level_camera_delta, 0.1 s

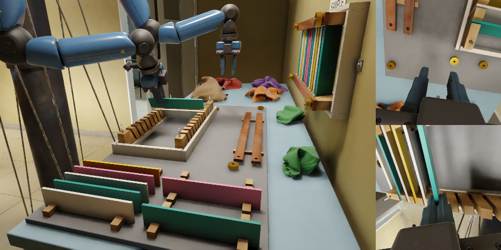R -102 196 864, 14 86 48, -24 51 -83, 5. L 166 134 1063, 0 100 0, -96 0 28, 32. Base. Camera 328, -1 32 95, 100 3 0

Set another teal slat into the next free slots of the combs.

R498510522503500500495 L500500500 B500500500
